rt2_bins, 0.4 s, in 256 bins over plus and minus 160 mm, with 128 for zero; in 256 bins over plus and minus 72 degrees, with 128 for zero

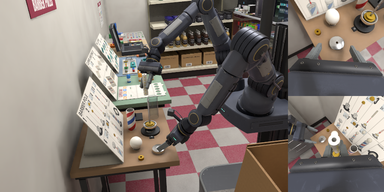R 568 50 1053, 40 61 -68, 84 -55 0, 20. L 511 251 860, 56 -40 -72, -58 -82 0, 86. Base. Camera 628 1132 1504, -4 -91 -42, -99 9 -8

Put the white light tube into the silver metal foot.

0 123 139 122 128 128 127 228 128 128 128 128 128 128 55 128 128 128
